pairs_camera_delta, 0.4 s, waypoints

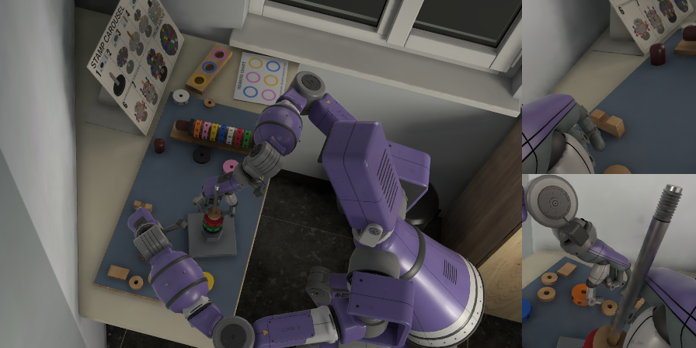R -122 108 1585, -15 78 61, -98 -18 -2, 19, tips 17 23 106, 17 69 108, 6 45 63, -10 43 56. L -286 146 1656, 14 32 94, 67 67 -32, 27, tips 16 -18 107, 16 -75 108, 6 -44 74, -10 -40 66. Base. Camera 1539, 12 -53 -84

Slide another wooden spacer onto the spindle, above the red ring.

R: position x=-1 y=+3 z=+6 grip=+2 thumb thumb_x=+0 thumb_y=-2 thumb_z=+0 index index_x=+0 index_y=+1 index_z=+0 middle middle_x=+0 middle_y=+0 middle_z=+0 ring ring_x=+0 ring_y=+0 ring_z=+0 | L: position x=+0 y=+1 z=+1 grip=+1 thumb thumb_x=+0 thumb_y=+0 thumb_z=+1 index index_x=+0 index_y=+1 index_z=+0 middle middle_x=+0 middle_y=+0 middle_z=+0 ring ring_x=+0 ring_y=+0 ring_z=+0 | base forward=+0 left=+0 turn_left=+0.0
